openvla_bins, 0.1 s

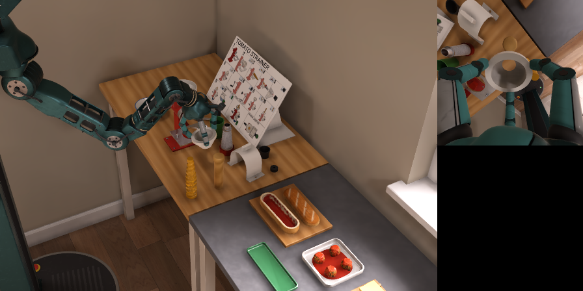R -53 -37 2009, 19 76 62, -70 54 -46, 80, tips 0 -51 152, 40 23 152, -41 24 152. Base. Camera 2335, 0 -78 -63

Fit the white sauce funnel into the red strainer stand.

123 118 147 129 115 129 112 128 128 128 128 128 128 128 128 128 128 128 128
